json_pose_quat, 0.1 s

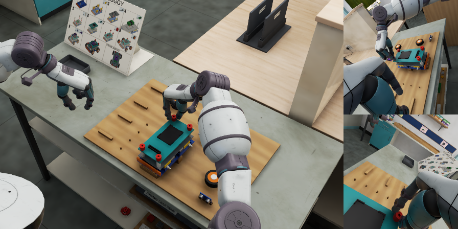R 876 42 892, -1 11 -99, 5 99 11, 0, tips 10 45 153, 37 65 155, 9 56 87. L 643 261 991, -1 2 -100, -69 72 2, 14, tips 21 -34 153, 23 -82 155, 9 -55 93. Base. Camera 111 -545 1905, 54 42 -72, 61 -79 0
{"right": {"position": [0.876, 0.042, 0.892], "rotation": [0.005, -0.025, -0.998, -0.053], "gripper": 0.000, "thumb": [0.010, 0.045, 0.153], "index": [0.037, 0.065, 0.155], "middle": [0.009, 0.056, 0.087]}, "left": {"position": [0.643, 0.261, 0.991], "rotation": [0.000, -0.373, 0.928, 0.011], "gripper": 0.014, "thumb": [0.021, -0.034, 0.153], "index": [0.023, -0.082, 0.155], "middle": [0.009, -0.055, 0.093]}, "base": [0.000, 0.000, 0.000]}

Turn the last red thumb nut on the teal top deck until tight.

{"right": {"position": [0.876, 0.042, 0.891], "thumb": [0.019, 0.049, 0.153], "index": [0.033, 0.057, 0.153], "middle": [0.009, 0.056, 0.086]}, "left": {"index": [0.023, -0.083, 0.155]}}
